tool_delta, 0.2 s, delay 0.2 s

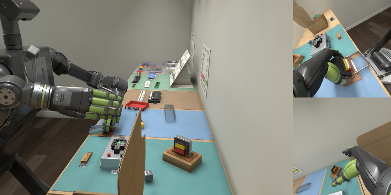R -123 216 602, 52 41 75, 85 -11 -52, 96, tips 15 -12 123, 21 106 124, 4 106 125, -13 107 122, -28 104 102. L -196 517 1048, -20 98 2, 6 0 100, 63, tips 15 -7 125, 24 -85 125, 6 -84 125, -10 -41 66, -22 -40 59. Base. Camera 551, 0 33 94, 100 0 0

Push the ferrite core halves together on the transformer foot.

R500500500500500500500 L500501497500500501482t502467494i499520497m499519496r500500495l501500497 B500500500
